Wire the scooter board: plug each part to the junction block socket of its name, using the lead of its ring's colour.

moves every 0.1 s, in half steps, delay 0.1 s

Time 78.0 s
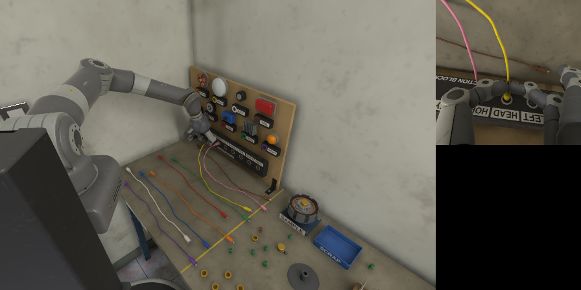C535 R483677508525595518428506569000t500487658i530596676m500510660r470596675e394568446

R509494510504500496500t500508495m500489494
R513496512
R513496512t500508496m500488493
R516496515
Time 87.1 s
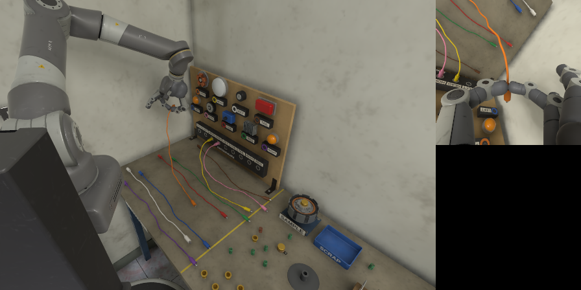C535 R445624494474593526409467526000t500487658i530595676m500510660r470596676e383523431

R510582539510538505500
R511584536508536503500
R509584537510536505500
R510586539510536505500e503556521
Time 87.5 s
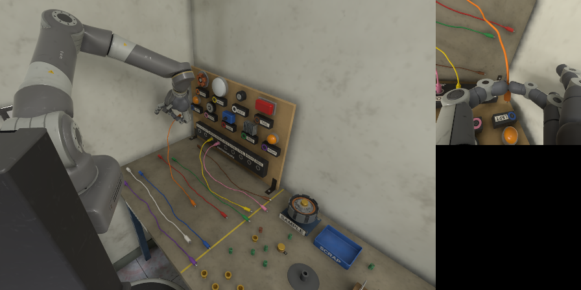C535 R448641504478590537422461549000t500487658i530595676m500510660r470596676e385534437

R513592539508534503500e504566523
R517596544508528503500e513574523
R524596548508520501500
R531588547506512500500
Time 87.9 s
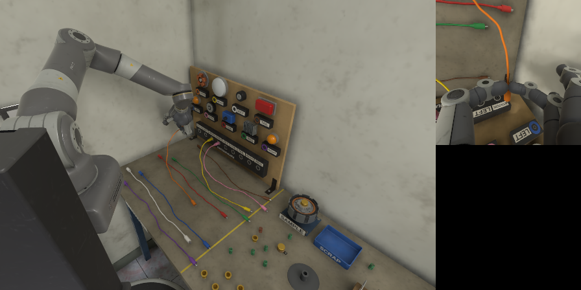C535 R452663515485587547439455565000t500487658i530595676m500510660r470596676e390552443

R538574546
R539554541
R533532532503500497500
R523514520
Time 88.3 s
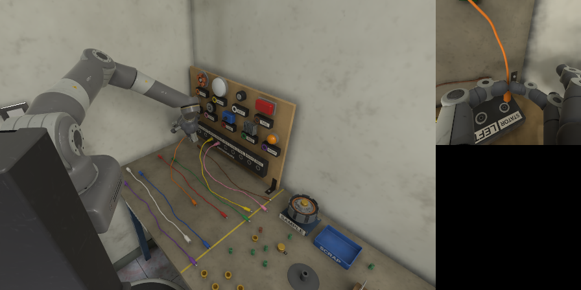C535 R459677525487586549442453566000t500487658i530595676m500510660r470596676e400564446

hold
R503502500m500491495r500499500
Rt500504497i500499501m500495497r500498501
Ri500501500m500496498r500499500
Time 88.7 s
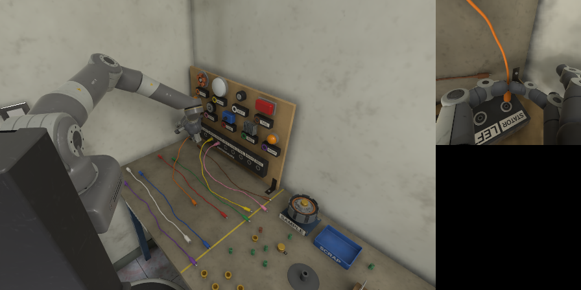C535 R462678527487586550441453566000t500487658i530595676m500510661r470595676e402565446

Rr500502499
Ri500502499
R501500501i500502499r500503499
R508498506500502500500
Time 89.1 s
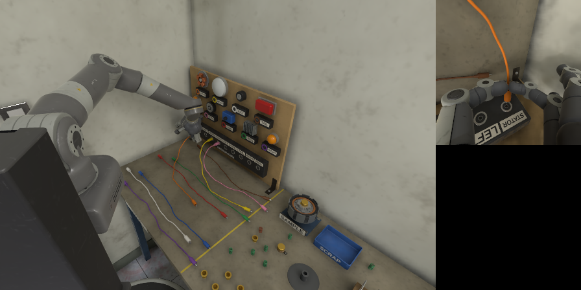C535 R462678527487586550441453566000t500487658i530596676m500510661r470596675e402565446

R512498508
R509502508
R507504505
R505502506
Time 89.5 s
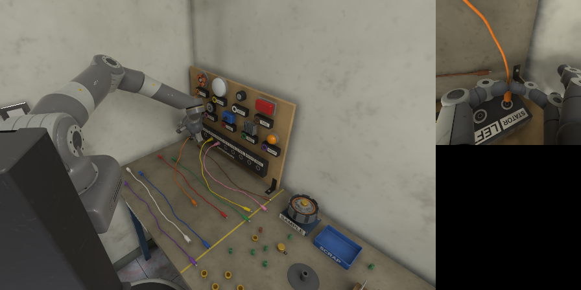C535 R464679528488586550442453566000t500487658i530597675m500510661r470597675e404566447

R504500507e500510500
hold
R503496500503502497500
R504492499506504495500
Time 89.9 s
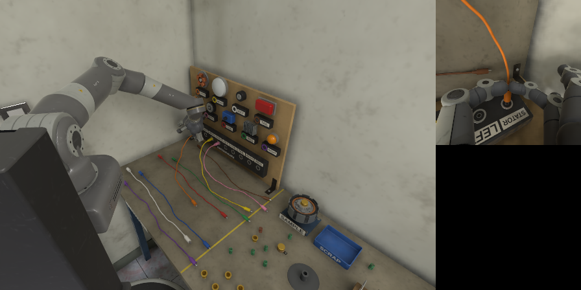C535 R464679529488586550442453566000t500487658i530597675m500510661r470597675e404567447

R506490498507506493500
R506488498508506491500t500505497m500494497r500499500
R507490499508506491500i500499501m500493496r500498501
R511492504t500506496m500492496
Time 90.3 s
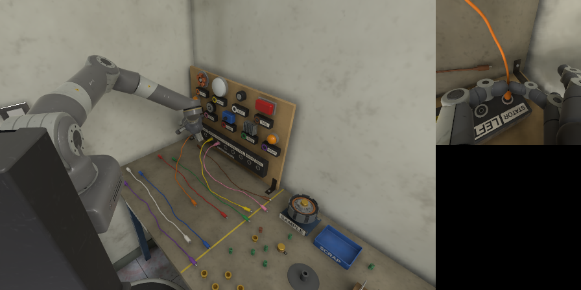C535 R465677529495583555442453566000t500487658i530597675m500510661r470597675e399566446

R514496507i500498501m500489493
R515496508t500507496m500487492
R515496511r500499500
R518494511
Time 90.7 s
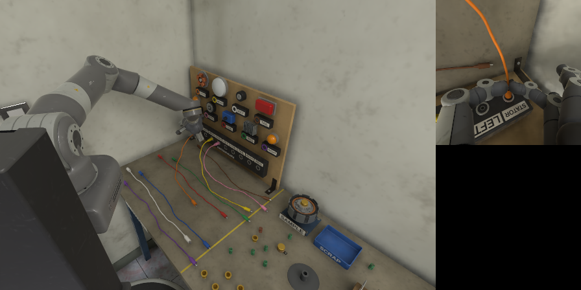C535 R466677529496583556442453566000t500487657i530595676m500510661r470595676e399566446

R518496511
R521496511
R522496513
hold
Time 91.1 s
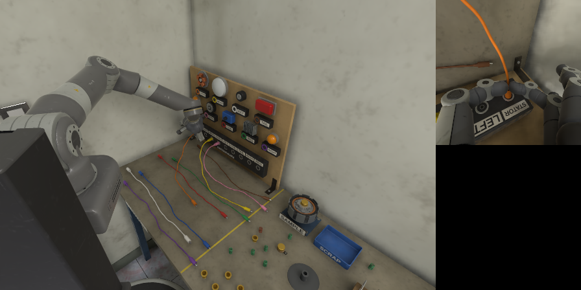C535 R467677529496583555441453566000t500487657i530595676m500511661r470595676e400567446

R522496513
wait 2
R515496505t500506497i500503499m500489493r500503499
R506494498t500501499i500514492m500495496r500513493
R491490484500500500500t500496500i500517491m500502498r500524485
R478482466t500495500i500526482m500505499
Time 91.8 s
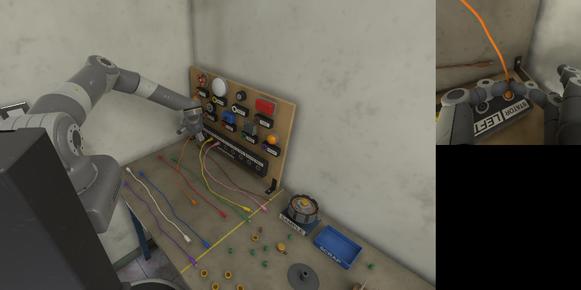C535 R467677529496583556442453566000t500487657i530598675m500511661r470598675e399566446

R462478442497492500500t500494501i500518487m500505500r500515490e462468493
R456474429496484501500t500497501i500513490r500508494e462462491
R462478427493474501500r500506496
R473482428492468499500t500501500m500499500r500505496
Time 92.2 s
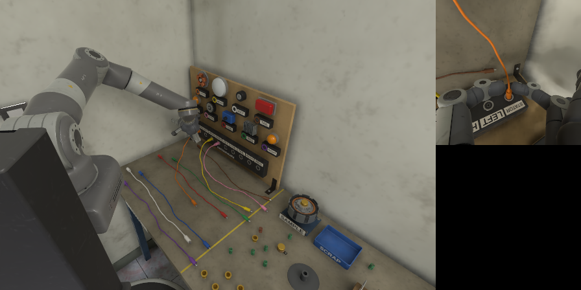C535 R460672518493583555438454563010t500482658i530622659m500515660r470620661e392558445

R481488434493464498500t500503499i500498501m500496498r500501499
R483490438495464497500t500502500i500499500m500498500r500501499
R485492441495464497500t500503499i500499501m500497498r500501499e506494500
R484494442496464498500t500499501i500502498m500501501r500504496e503498500
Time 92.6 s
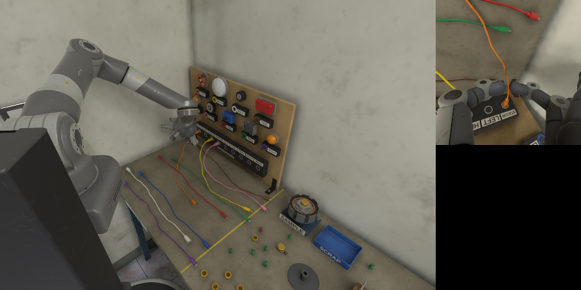C535 R454668501481586547421458545006t500484657i530623658m500513659r470621661e391552443

R479496443496464498500t500500501m500500501r500504496
R476498446497464497500r500504496
R472498450499464496500
R469500453502464496500
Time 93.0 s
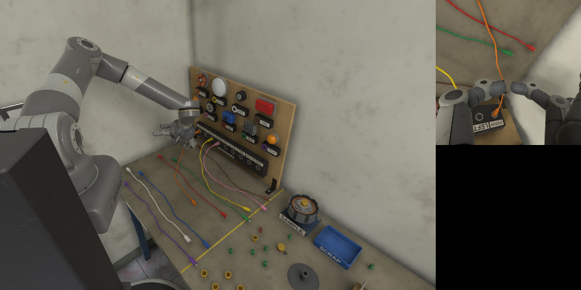C535 R450668490473587540412461526006t500484658i530624657m500514660r470621660e390551443

R464502457503464495500e476510497
R463504461503464495500e469512495
R458506465503466492500
R455508468506466492500
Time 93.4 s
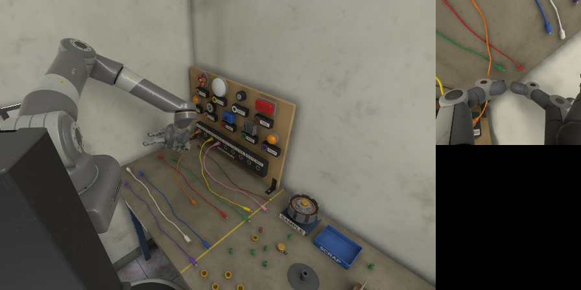C535 R442668479466588533406466496006t500484658i530625657m500513660r470621660e383553442

R451508471506466492500
R448508477506468492500
R446508481508468491500
R445510480508466491500e442516479
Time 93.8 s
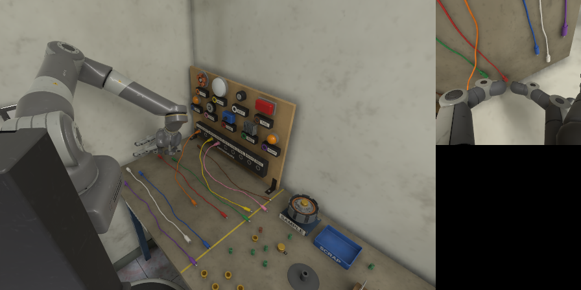C535 R432670474465589529408472473006t500484658i530625657m500513660r470621660e375554439

R444514482509466492500e445524480
R444522485510468491500
R440534486510468491500
R439548485508470491500
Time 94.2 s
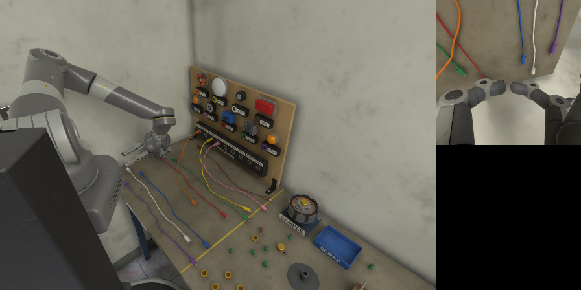C535 R420673470464589527416482449006t500484658i530625656m500513660r470621660e363558434

R451560493507480493500
R466566498506490495500e474550486
R483554499503496497500e485544492
R493538498
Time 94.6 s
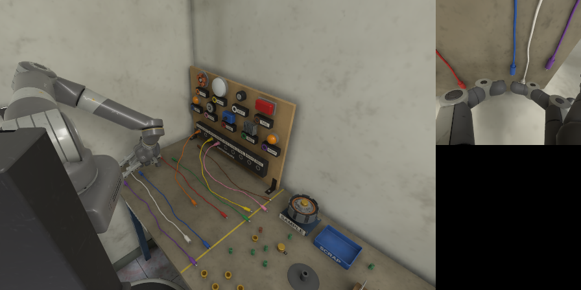C535 R409686468465590526425490435006t500484658i530625656m500513660r470621660e354568430

R497520500
hold
hold
hold
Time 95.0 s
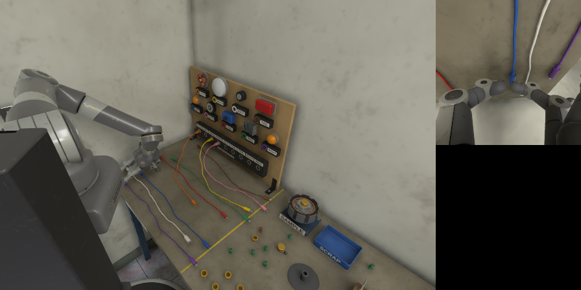C535 R407691468465590526425490434006t500484658i530625656m500513660r470621660e354572430

R500504494491498492500
R499510487481498485500
R495512483478498482500
R498512486480498483500
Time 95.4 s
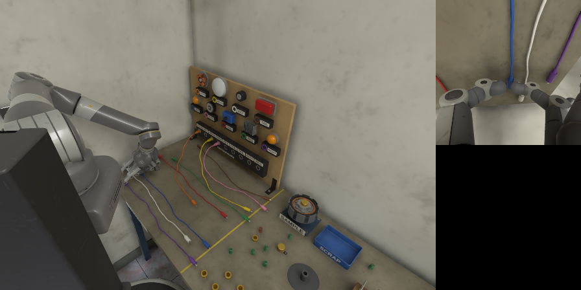C535 R407693465473595516425490435006t500484658i530625656m500513660r470621660e348574426

R501516492488498489500
R499522499e492524491
R496520504
R494514505
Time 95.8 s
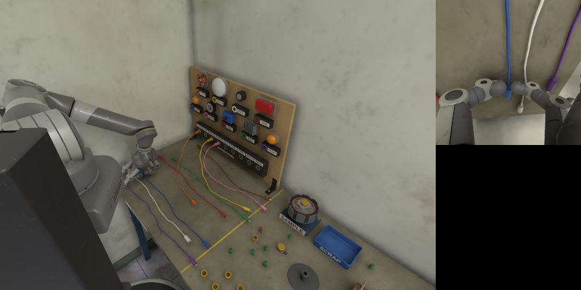C535 R407697464478597510425490435006t500484658i530625656m500513660r470621660e346577423

R492508509
R491504511
R494504508t500499500
R496502504
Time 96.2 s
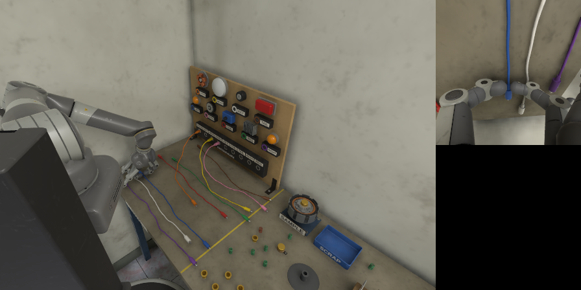C535 R406698466478597510425490435005t500485657i530625656m500513660r470621660e346578423

R499502501
Rt500503501m500496500r500504497
Rm500495500
Rt500504501m500498500
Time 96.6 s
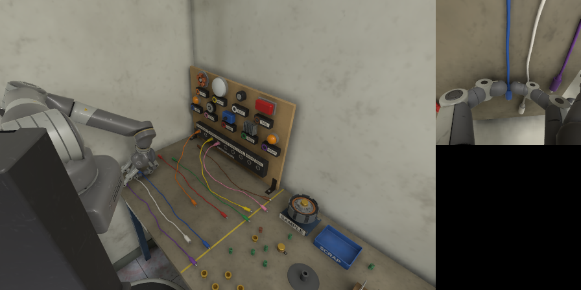C535 R406698466478597510425490435003t500486657i530625656m500512660r470622659e346578423

Rt500500499i500499501m500497498r500501499
Rt500501499i500497503m500495496r500497503
Ri500496504r500494505
Rt500502499i500495504m500494497
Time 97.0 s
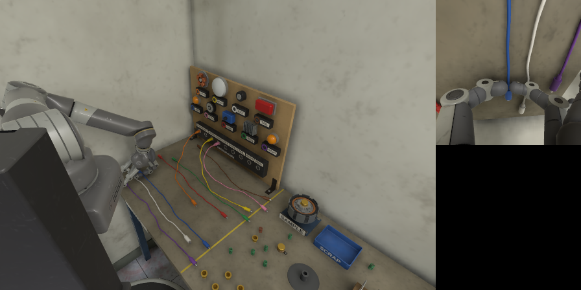C535 R406698466478597510425490434002t500487657i530623658m500512660r470623658e346578423

Ri500493505
Ri500493506m500496499r500496503
R500498500t500503499i500495504r500495504
R500484500i500495504m500495498r500494504
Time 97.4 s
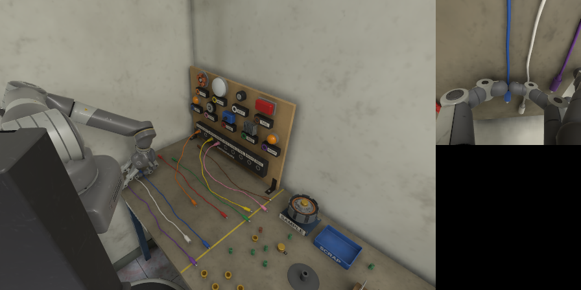C535 R406698466478597510425490434000t500487657i530616664m500510659r470617663e346578423

R503464503t500504498i500494504m500494497r500494504
R515442511500508500500i500492505r500493505e500462503
R527430519500516500500t500503499i500492505m500496498r500492505e508454509
R538440525500526500500i500492505r500492505e519458515
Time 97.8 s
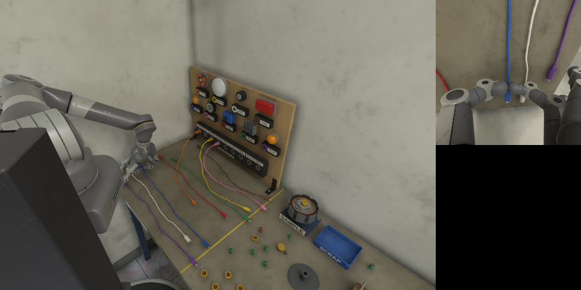C535 R408689468478597512422490438000t500487657i530609669m500510660r470610668e345573423

R543458531500534500500i500492505e524468518
R545474532501538499500t500504498i500493504m500494497r500494503e523480517
R543482531501538499500t500504497i500494503r500495503e522486516
R543488531501538499500t500505497m500492496r500495503
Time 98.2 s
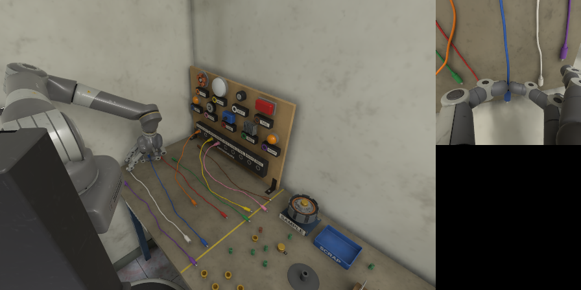C535 R417680475482597517409491460000t500487658i530600674m500510660r470602673e350566427

R543492531500538497500t500506496i500497501m500491495r500495502
R543494531500536497500i500497501m500490495r500497501
R543496531500536497500t500507496i500497501
R545496532501538499500r500498501e519504513
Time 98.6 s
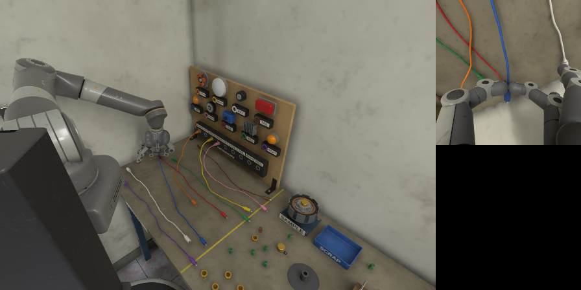C535 R427678482489597521401492487000t500487658i530596676m500510660r470596676e355564431

R545496532501538499500
R543498531500536497500
R543498531500536497500
R543498531500538497500
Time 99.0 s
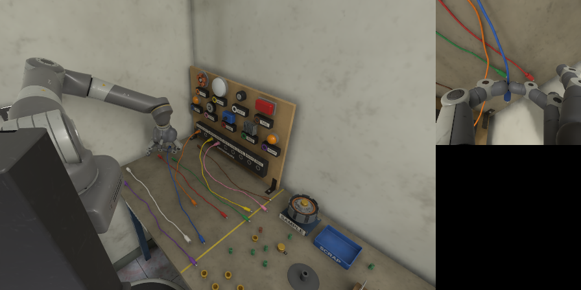C535 R437678489497597524402493516000t500487658i530595676m500510660r470595676e360564434

R543498531500538497500
R545498532500538497500e521514511
R543498534500536497500
R543498534500536497500
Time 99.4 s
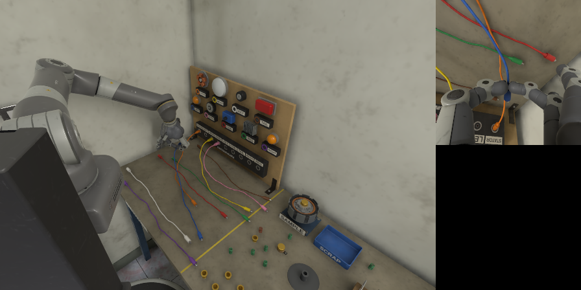C535 R447678496505597523411495544000t500487658i530595676m500510660r470595677e366565437

R545498532500538497500
R552500537500538497500
R557502546500534497500
R562504552501524499500
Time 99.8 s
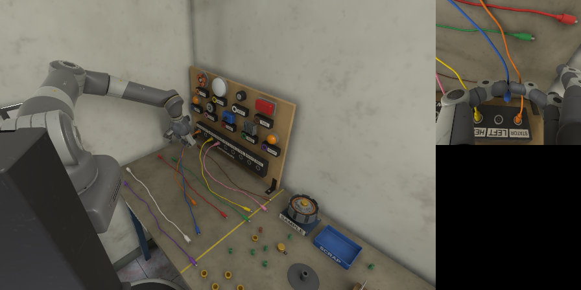C535 R458677505513597520427496568000t500487658i530595676m500510660r470595677e374568440

R562504552500514500500e567528518
R550504541500508500500e559528515
R534502529t500506496m500491496
R515500514t500505496m500493496
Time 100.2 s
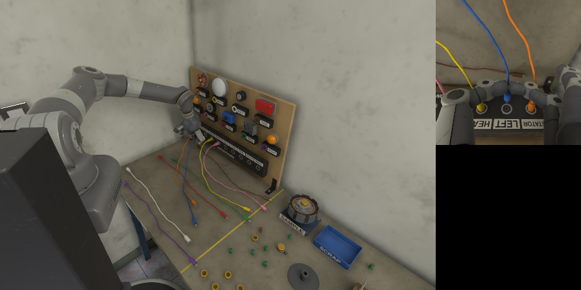C535 R470679515515597517434497575000t500487658i530595676m500510660r470595677e388573444

R505498503t500503497m500496498
Ri500501500r500501499
Ri500502499r500502499
hold
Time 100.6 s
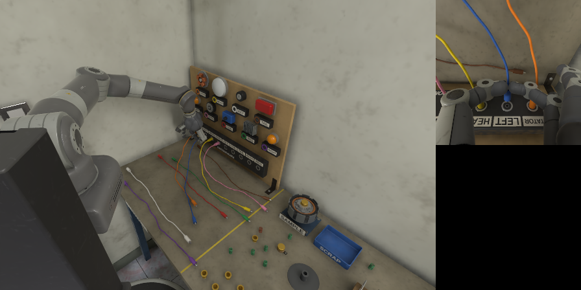C535 R471679516515597518434497575000t500487657i530595676m500510660r470595676e390574445

hold
R504498504501498499500
R508498509
R509500508
R508502506
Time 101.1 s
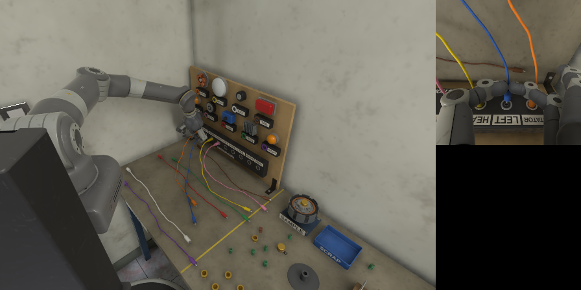C535 R472678517516597519433496574000t500487657i530597675m500510660r470596676e391574445

R505502506i500501500r500501499
R507502505
R505502503
R503500503501500499500
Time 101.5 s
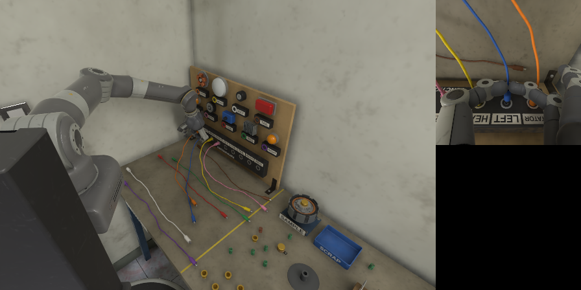C535 R474679518516597519433497574000t500487657i530598675m500510660r470597675e393575445

R500494503504500496500
R500490503507500493500
R501488501509500489500t500504497i500499500m500496498r500499501
R503488503509500489500t500505497i500498501m500495498
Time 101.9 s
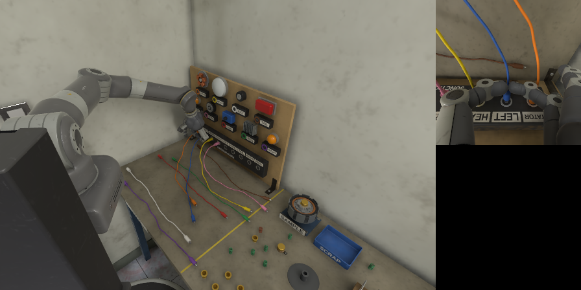C535 R474678518518596522433496574000t500487657i530598675m500510660r470597675e391575445

R504492504506500492500t500506496m500493497r500498501
R509496508t500506497i500498501m500490494
R512498508t500507496m500489493r500498501
R514496509m500488493
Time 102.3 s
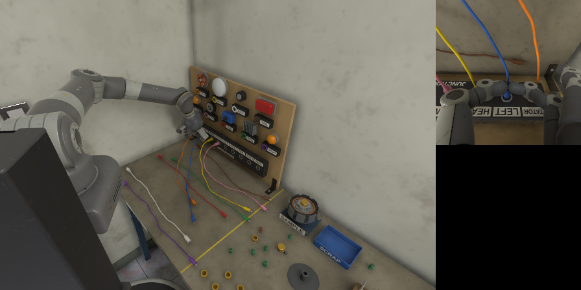C535 R475677519524594525433497574000t500487657i530596676m500510660r470595676e387576444

R514498509
R514498509
R518498511
R519498513
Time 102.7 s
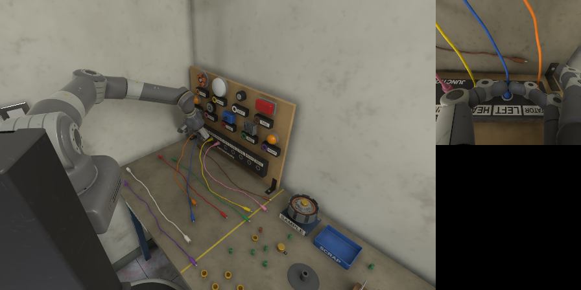C535 R475677519523594525433497574000t500487657i530595676m500510660r470597675e388576444

R520498514
R522498513
hold
hold
R514498507t500506498i500502499m500490494r500501500
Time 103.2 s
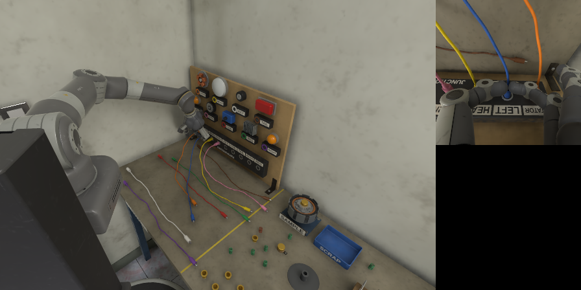C535 R475677519523594525433497574000t500487657i530595676m500510660r470597675e388576444

R504498499t500502499i500514493m500496496r500510495
R491490484500502500500t500497501i500517491m500503499r500524485
R472482469t500495501i500521487m500505500
R454476445496498501500t500494501i500515489m500505500r500519486e436472482
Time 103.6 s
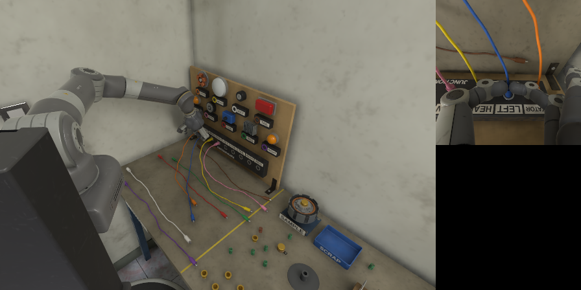C535 R474675516524594526434496575004t500485657i530611668m500512659r470616664e383573443

R446472430493492501500t500496501i500512490r500508493e428470479
R455476419487486503500t500498500i500509493r500505496
R467482412483480507500t500501500m500499500
R481486412478474509500t500504499i500501499m500496498r500501499
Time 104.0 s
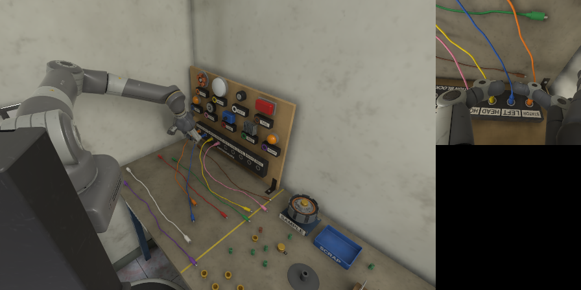C535 R464670501520595522428500569011t500482658i530623658m500516660r470623659e373567440

R491492417477472510500t500502500i500501499m500497500r500501499e506476500
R501496419475472511500t500502499i500499501m500497498r500499501e515488505
R508498418475474511500t500499501i500501499m500501501r500501499
R511500418475474511500t500502499i500498502m500497499r500499501
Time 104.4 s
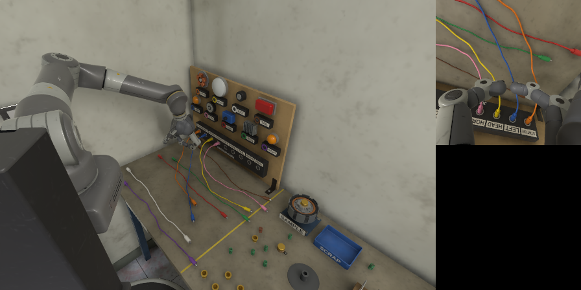C535 R463668480510599507413505550005t500484657i530624657m500513659r470624658e373561439

R512504420475472511500t500504498i500493506m500494497r500495504
R513506419475472511500t500500501i500501499m500500501r500501499
R516508419475474511500t500499501e521516508
R516508422477474510500
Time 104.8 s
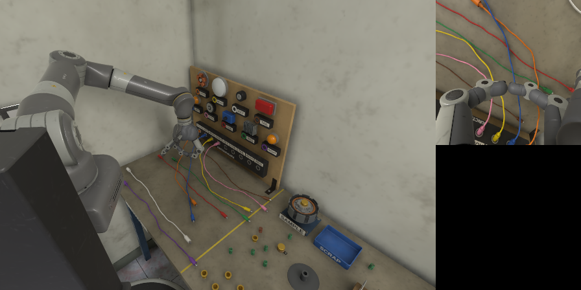C535 R465669464502600493405505531001t500486657i530621660m500510658r470622659e377560441

R513508421477472510500m500502501
R510508421480470510500
R510508421480470510500e505526503
R509510420480472510500e501534504
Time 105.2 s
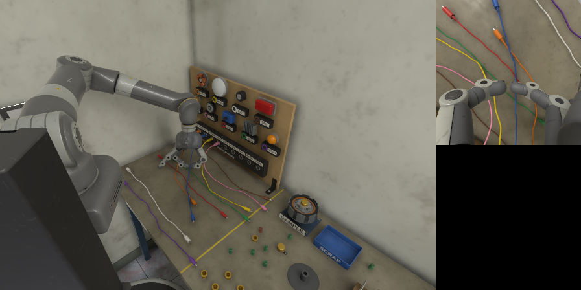C535 R468671447499597477400501509005t500485658i530625657m500513660r470625657e380564442

R509512420481472509500
R508516421483470507500
R506522420484468506500
R507536417486472505500e485558492
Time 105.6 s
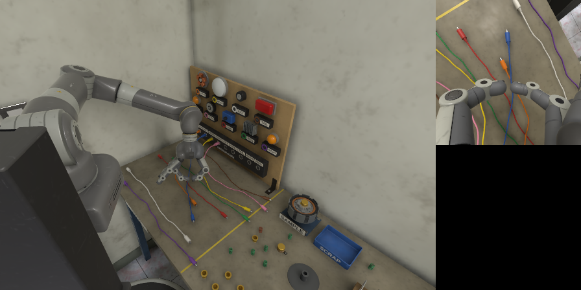C535 R470674428499593464401494486005t500485658i530625657m500513660r470625657e380572442

R507548417489476502500
R507558435493484501500
R504564456497494503500
R503556476
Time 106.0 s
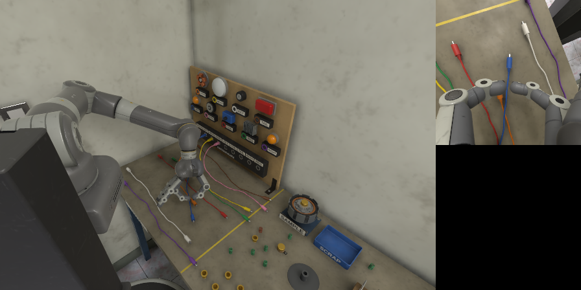C535 R472685412503590457405490471005t500485658i530625657m500513660r470625657e378584441

R501540492e503530495
R499522499e499518496
R500506500501498499500
R500500500
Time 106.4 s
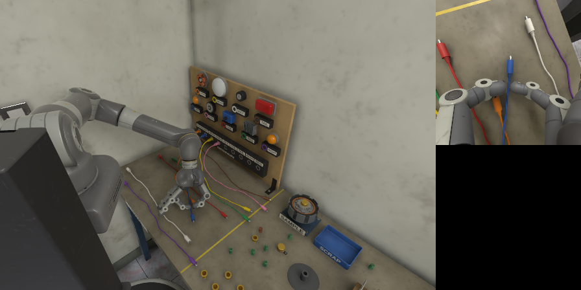C535 R472693410503590457405490471005t500485658i530625657m500513660r470625657e380590440

R500500500500500500500
hold
R500500500501500501500
R500500497511502504500
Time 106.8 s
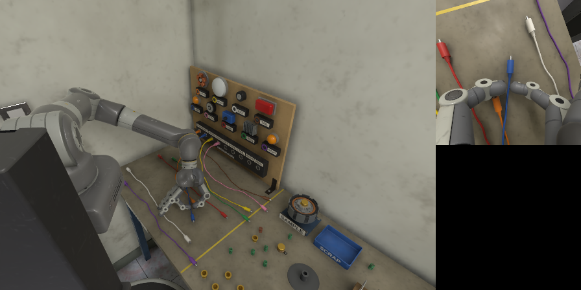C535 R472693410503590457405490471005t500485658i530625657m500513660r470625657e379590440

R499502493521506506500
R498502489525506507500
R496506490524504509500
R498512494515504505500
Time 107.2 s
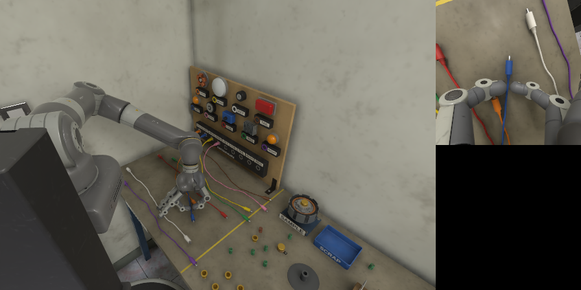C535 R471694409498596471404489472005t500485658i530625657m500513660r470625657e384586442

R500520497
R502520496
R503514492
R504508489e500516497
